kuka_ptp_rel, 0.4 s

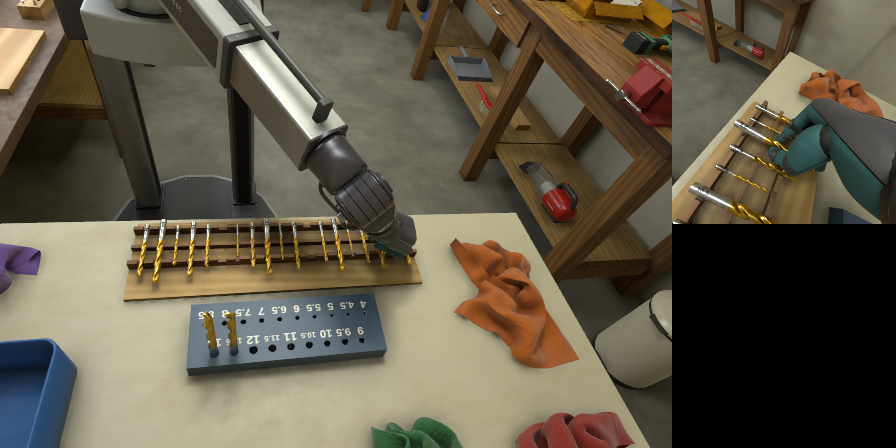R joints -31 76 178 35 -73 -61, 530 419 843, -29 -10 -95, 4 99 -11, 0, tips 22 37 122, 20 58 122, 6 29 74, -9 26 81, -17 28 71. Torso joints 705. Base. Camera 988 141 1468, -61 24 -75, 19 97 15

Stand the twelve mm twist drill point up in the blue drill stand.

PTP_REL {A1 -0.02, A2 1.00, A3 -3.5, A4 -0.17, A5 -0.81, A6 0.62}
